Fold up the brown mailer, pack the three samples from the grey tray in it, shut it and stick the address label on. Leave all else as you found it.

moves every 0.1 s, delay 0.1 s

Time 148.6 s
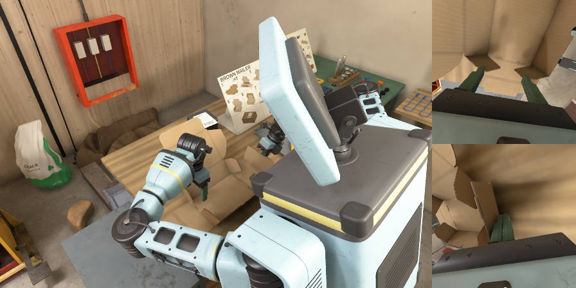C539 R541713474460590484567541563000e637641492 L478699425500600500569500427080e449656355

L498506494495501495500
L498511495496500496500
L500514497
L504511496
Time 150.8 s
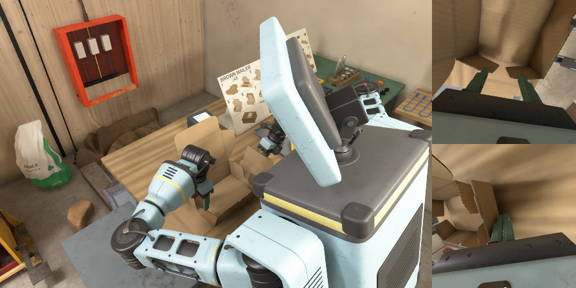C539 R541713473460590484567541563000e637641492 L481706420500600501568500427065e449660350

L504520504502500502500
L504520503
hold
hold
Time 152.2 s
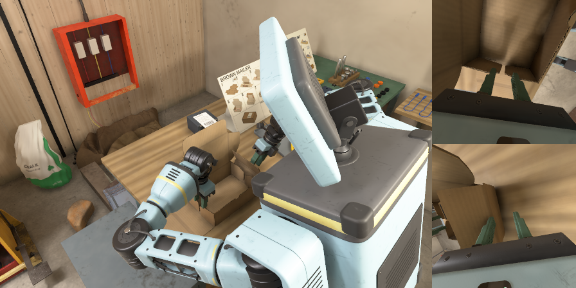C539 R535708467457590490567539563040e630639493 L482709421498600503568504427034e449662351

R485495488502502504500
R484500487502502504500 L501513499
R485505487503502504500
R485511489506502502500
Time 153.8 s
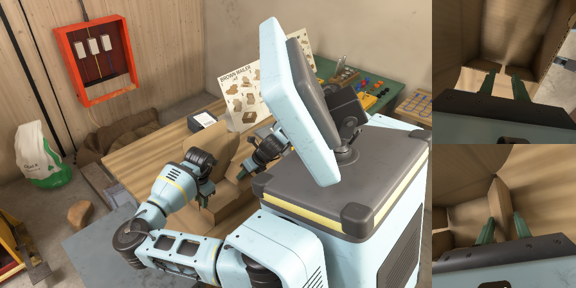C539 R523715459459589521572517567040e603644494 L482709421497600503568504427034e449662351

R500511503508500493500
R500504502503500497500
hold
hold
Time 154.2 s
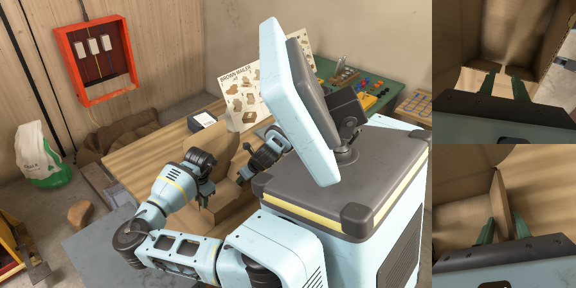C539 R523719459468589532573502568040e594646492 L482709421497600503568504427034e449662351

R501499503500500499460
R503497505
R504497506501500499500
R505497505
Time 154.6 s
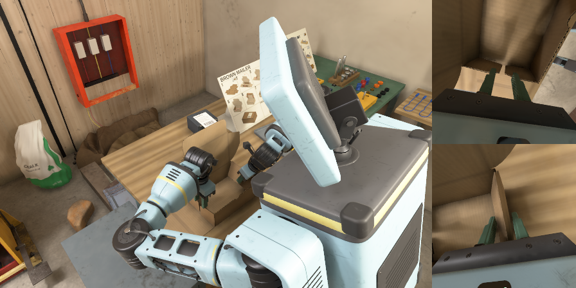C539 R524719460468589532573501568026e595645492 L482709421497600503568504427034e449662351

hold
hold
R501500502
hold
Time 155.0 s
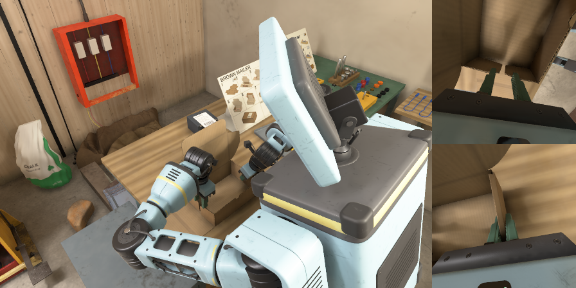C539 R525718461469589534573500568009e595645492 L482709421498600503568504427034e449662351

hold
hold
hold
hold
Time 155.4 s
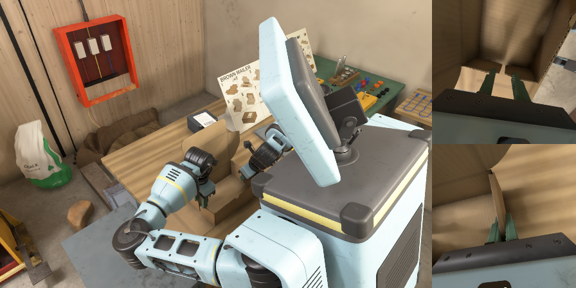C539 R525718461470589535574498568008e595645492 L482709421498600503568504427034e449662351

hold
R501500501498499501508
R501505501
R501511502
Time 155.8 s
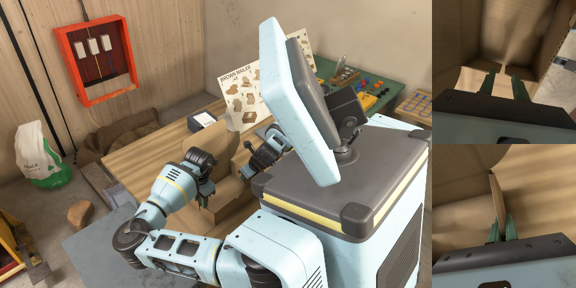C539 R525718461470589535574498568008e595645492 L482709421498600503568504427034e449662351

R501516502
R501520501500500499500
R501522501
R501519501
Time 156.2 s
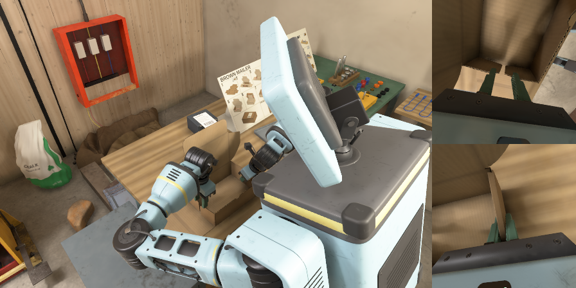C539 R525721461468589534573500568009e596647492 L482709421497600504568504427034e449662351

R500518501
R500520501
R500519501
hold
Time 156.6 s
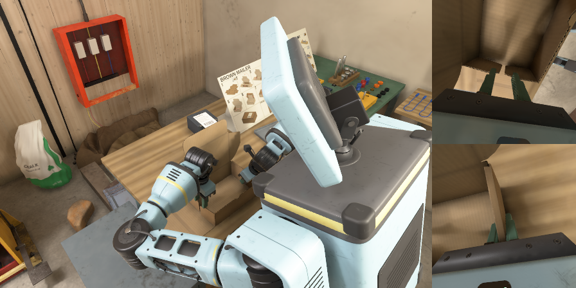C539 R525724461470589534574500568009e595648492 L482709421497600504568504427034e449662351

hold
R500518502
R499519502
R499520502
R499520502
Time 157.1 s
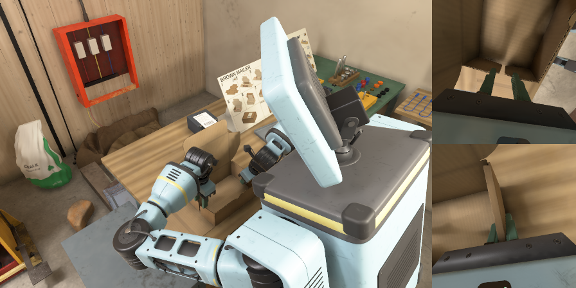C539 R525724461470590533574500568009e595648492 L482709421497600504568504427034e449662351

R499520502
hold
R499520502
hold
R499519502501499501490
R499514502
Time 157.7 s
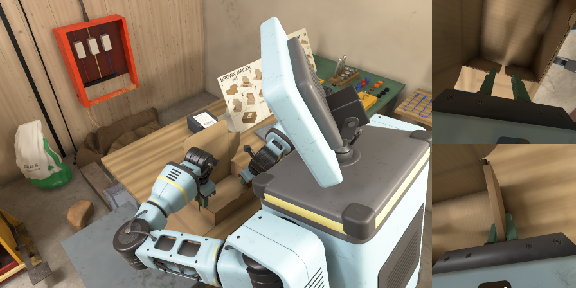C539 R525724461470590533574500568009e595648492 L482709421497600504568504427034e449662351

R499509502
R499503502
R499498502
R499497501
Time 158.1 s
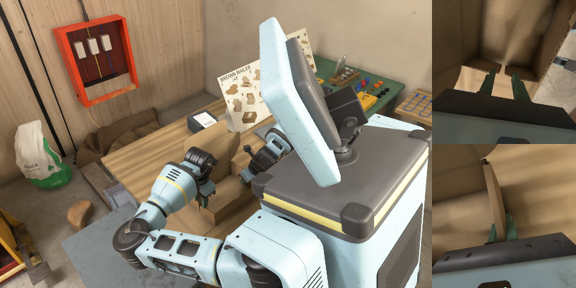C539 R525724461470590533574500568008e595648492 L482709421498600503568504427034e449662351

hold
hold
hold
R499502502500499502508
R499504502
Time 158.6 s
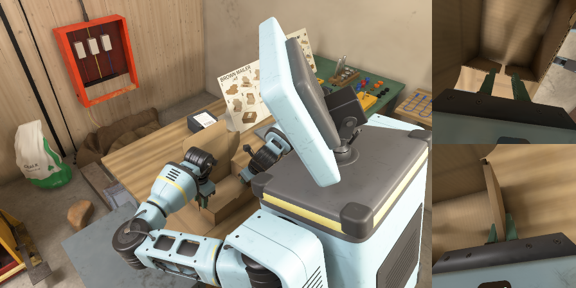C539 R525723461471590533574498568008e595648492 L482709421498600503568504427034e449662351

R499507502
R499509501
R500513502
R500517502
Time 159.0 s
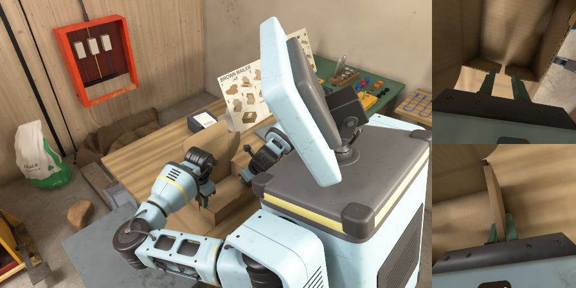C539 R525724461470590532574500568009e595648492 L482709421497600503568504427034e449662351

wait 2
R500518502
R499519502
R499519502
R499520502
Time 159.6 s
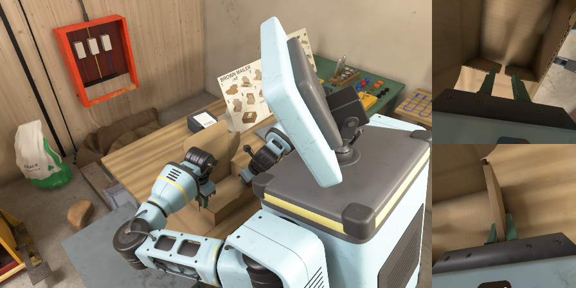C539 R525724461471590532573500568009e595648492 L482709421497600504568504427034e449662351

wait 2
R499514502502500502490
R499509502
R499503502e499499500
R499498501
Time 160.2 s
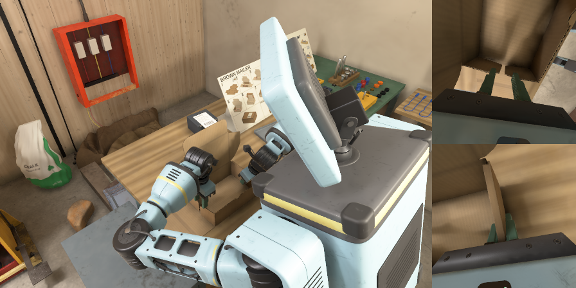C539 R525724461471590532574500568009e595649492 L482709421498600503568504427034e449662351

R499497501
hold
hold
hold
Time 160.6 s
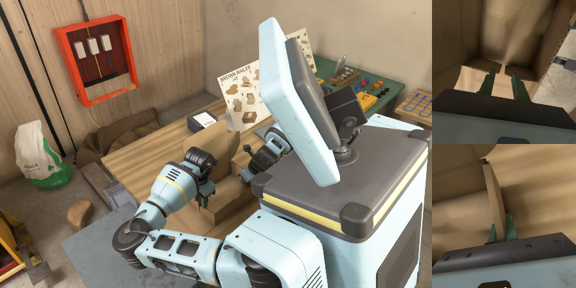C539 R525723461472590533574499567008e594647492 L482709421498600503568504427034e449662351

R499501502501499503508
R499503502
R499506502
R499509502
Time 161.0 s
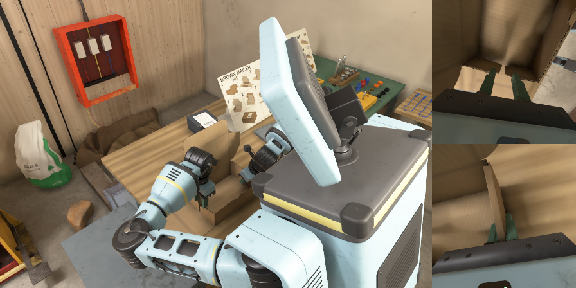C539 R525724461470590532574500568009e595647492 L482709421498600503568504427034e449662351

R499513502
R499516502
R499517502
hold
hold
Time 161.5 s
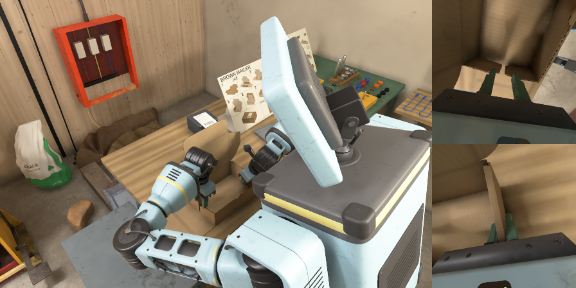C539 R525724461470590533574500568009e595648492 L482709421497600503568504427034e449662351

R499518502
R499519502
hold
R499520502
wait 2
R498501502500500500500
hold
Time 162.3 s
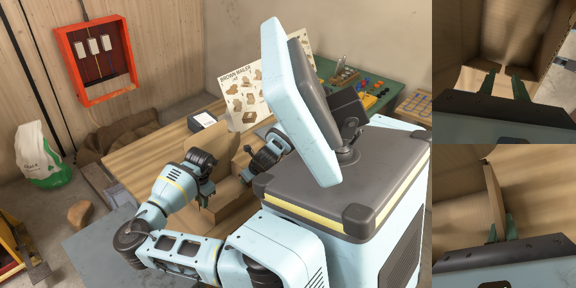C539 R525724461471590532574500568009e595648492 L482709421497600504568504427035e449662351

hold
hold
R499501501500500500500
hold
hold
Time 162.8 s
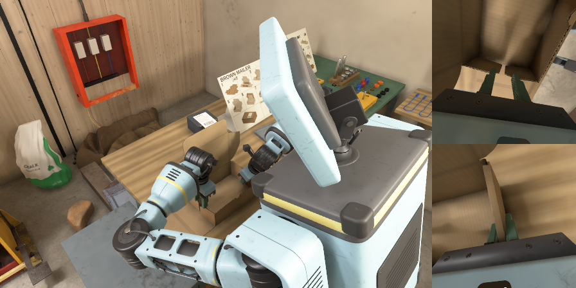C539 R525724461471591531573500568009e595647492 L482709421498600503568504427034e449662351

R499501501
hold
R499501501500500500510
hold
hold
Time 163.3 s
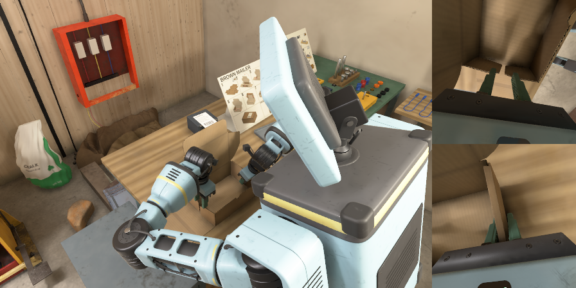C539 R525723461471591531573500568019e595647492 L482709421498600503568504427035e449662351

hold
hold
R500503501500500500492
hold
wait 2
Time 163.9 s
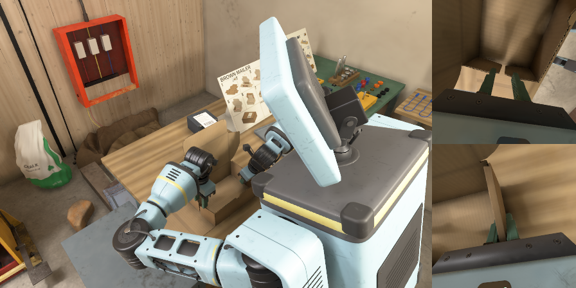C539 R525723461471591531573500568011e595647492 L482709421498600503568504427035e449662351

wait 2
L501513499497500498496
L501514499495501495500
L501514500495500495500
L500514499495500496500
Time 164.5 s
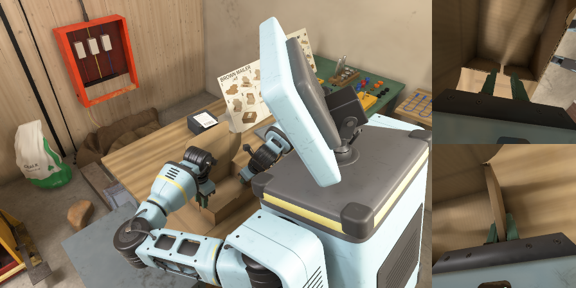C539 R525723461471591531574500568011e595647492 L482709421502600499568498426030e449662352

hold
L500513500499500499500
hold
hold
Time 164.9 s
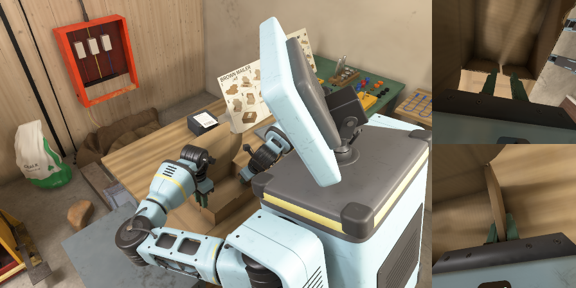C539 R525723461471591531574500568011e595647492 L482709421506600495567492427029e450662353

R500511502502500502489
R500518502504500503500
R500518502504499503500
R500517501 L500513500
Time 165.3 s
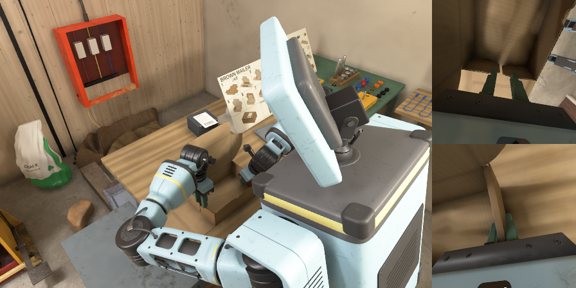C539 R525724461470589533574500568009e595648492 L483709421506600495567492427029e450662353

hold
hold
R500519501503500503508
R500523501
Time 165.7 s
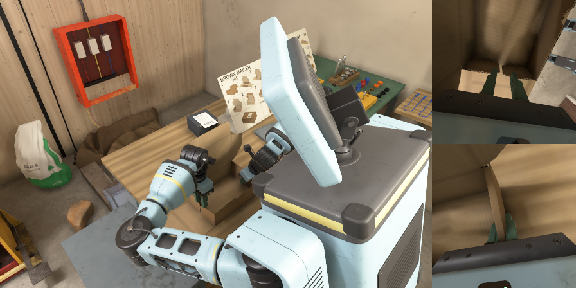C539 R525724461470589533573500568008e595648492 L483709421506600495567492427029e450662353

R500526501
R501529501
R500532502
R498502502500500500500 L498502502
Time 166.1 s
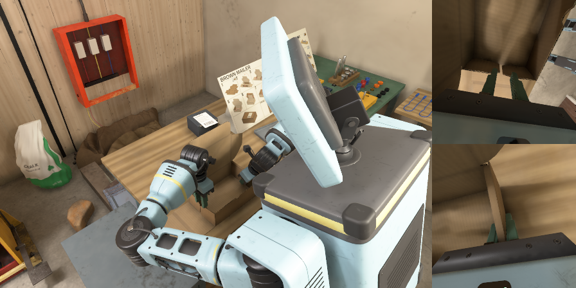C539 R525724461470589533573500568009e595648492 L483709421506600495567493426029e450662353

hold
L498502502
hold
hold
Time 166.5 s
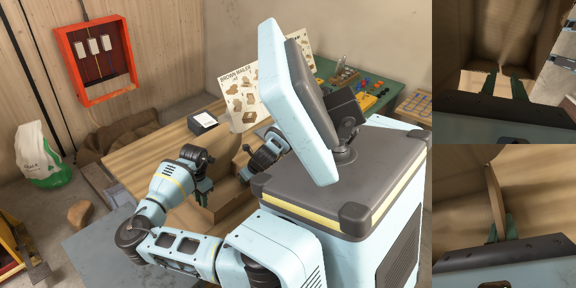C539 R524724462470590532573500568009e595648492 L482709421506600494567492427030e450662354

hold
R500506501 L494491499504507503470
R500508502 L488481496507515505500
R501509502502500501500 L484484491506523503500
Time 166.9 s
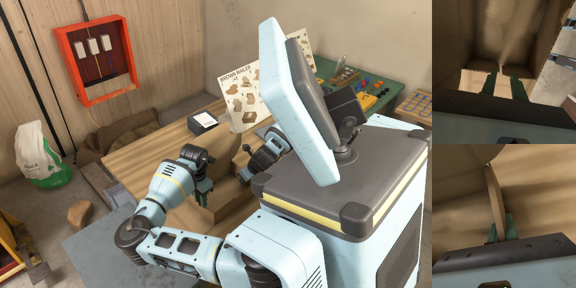C539 R524724462470590532573500568009e595648492 L481707421504600497564495424022e449661353

R501511503 L484496487503530500500
R501511503502500501500 L483501486502534499500
L482503485502534499500
L480505484503534499500
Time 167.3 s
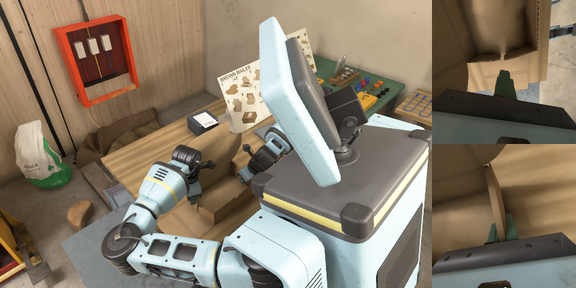C539 R524724462469589533573500568009e595648492 L474703416501600503527502404000e445657343

L479507482503534499500
L478508482504534499500
L479508482504534499500
L479509482504534499500
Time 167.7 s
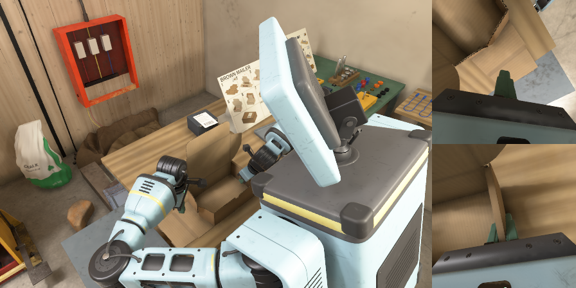C539 R524724462469589533573500568009e595648492 L465705408505600507476508403000e443656330

L479511482504533499500
L479516481505527498500
L479523481505520497500
L481531484505511497500
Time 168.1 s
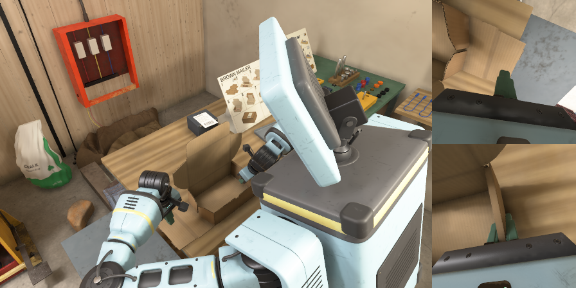C539 R524724462469589533573500568009e595648492 L456710399510599510435514426000e443656317

L485537487504504496500
L492537494503501496500
L498532500503500497500
L501519502
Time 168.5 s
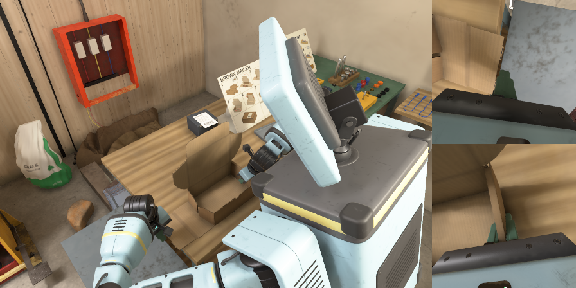C539 R524724462469589533573500568009e595648492 L450724393517597515428523434000e445660309

hold
L500501501
hold
L500501502
L504500505e499498505
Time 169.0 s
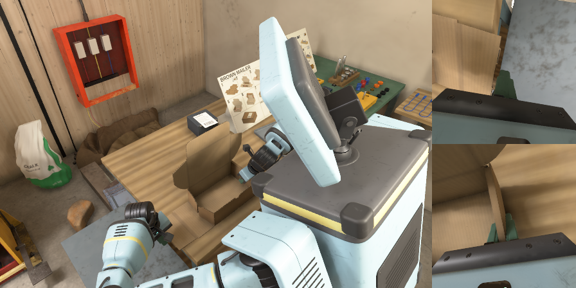C539 R524724462469589533573500568009e595648492 L450729393518597517429525434000e446662309

L508499509
L507494507
L503490504501499501500
L503487504503499501500
